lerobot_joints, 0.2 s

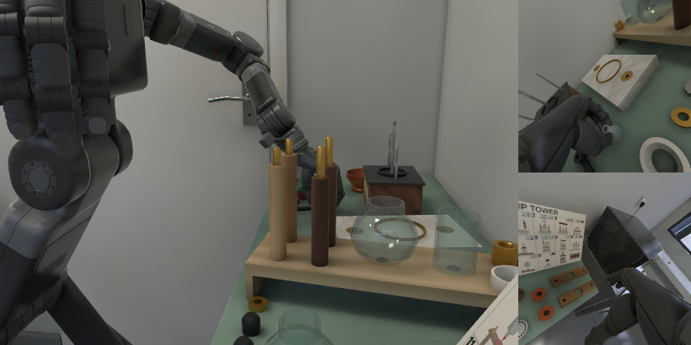R joints 116 102 -96 132 -120 105 -100, 287 -501 348, 0 0 -100, 50 -87 0, 96, tips 15 -12 123, 21 106 124, 4 106 125, -13 107 122, -28 104 102. L joints 63 52 -105 109 14 -45 80, 428 188 36, 5 -2 -100, -97 25 -5, 8, tips 15 -36 123, 24 -59 125, 5 -58 124, -10 -40 59, -21 -40 54. Torso joints 372. Base. Camera 440 -759 377, -15 95 -26, 99 15 -3
{"right_j1.pos": 116.1, "right_j2.pos": 102.4, "right_j3.pos": -96.4, "right_j4.pos": 131.5, "right_j5.pos": -119.5, "right_j6.pos": 104.6, "right_j7.pos": -100.4, "right_grip.pos": 100, "right_thumb_x.pos": 15.0, "right_thumb_y.pos": -12.0, "right_thumb_z.pos": 123.1, "right_index_x.pos": 21.1, "right_index_y.pos": 105.6, "right_index_z.pos": 124.2, "right_middle_x.pos": 4.0, "right_middle_y.pos": 106.3, "right_middle_z.pos": 125.3, "right_ring_x.pos": -12.5, "right_ring_y.pos": 106.7, "right_ring_z.pos": 121.6, "right_little_x.pos": -28.1, "right_little_y.pos": 104.4, "right_little_z.pos": 102.2, "left_j1.pos": 63.4, "left_j2.pos": 52.2, "left_j3.pos": -105.2, "left_j4.pos": 109.3, "left_j5.pos": 14.3, "left_j6.pos": -45.4, "left_j7.pos": 80.0, "left_grip.pos": 9, "left_thumb_x.pos": 15.0, "left_thumb_y.pos": -35.5, "left_thumb_z.pos": 123.4, "left_index_x.pos": 24.1, "left_index_y.pos": -59.3, "left_index_z.pos": 125.3, "left_middle_x.pos": 5.4, "left_middle_y.pos": -58.3, "left_middle_z.pos": 124.2, "left_ring_x.pos": -9.7, "left_ring_y.pos": -40.0, "left_ring_z.pos": 59.4, "left_little_x.pos": -21.4, "left_little_y.pos": -40.1, "left_little_z.pos": 54.0, "t1.pos": 371.9, "forward.pos": 0.0, "left.pos": 0.0, "turn_left.pos": 0.0}

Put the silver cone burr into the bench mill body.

{"right_j1.pos": 116.1, "right_j2.pos": 102.4, "right_j3.pos": -96.4, "right_j4.pos": 131.5, "right_j5.pos": -119.5, "right_j6.pos": 104.6, "right_j7.pos": -100.4, "right_grip.pos": 100, "right_thumb_x.pos": 14.9, "right_thumb_y.pos": -12.0, "right_thumb_z.pos": 123.1, "right_index_x.pos": 21.1, "right_index_y.pos": 105.6, "right_index_z.pos": 124.2, "right_middle_x.pos": 3.9, "right_middle_y.pos": 106.3, "right_middle_z.pos": 125.3, "right_ring_x.pos": -12.6, "right_ring_y.pos": 106.7, "right_ring_z.pos": 121.6, "right_little_x.pos": -28.2, "right_little_y.pos": 104.3, "right_little_z.pos": 102.2, "left_j1.pos": 63.5, "left_j2.pos": 52.1, "left_j3.pos": -105.2, "left_j4.pos": 109.4, "left_j5.pos": 14.4, "left_j6.pos": -45.6, "left_j7.pos": 79.9, "left_grip.pos": 0, "left_thumb_x.pos": 16.5, "left_thumb_y.pos": -48.7, "left_thumb_z.pos": 119.1, "left_index_x.pos": 22.5, "left_index_y.pos": -51.6, "left_index_z.pos": 122.8, "left_middle_x.pos": 5.4, "left_middle_y.pos": -52.6, "left_middle_z.pos": 121.8, "left_ring_x.pos": -9.6, "left_ring_y.pos": -41.0, "left_ring_z.pos": 57.6, "left_little_x.pos": -21.4, "left_little_y.pos": -41.2, "left_little_z.pos": 51.8, "t1.pos": 371.9, "forward.pos": 0.0, "left.pos": 0.0, "turn_left.pos": 0.0}
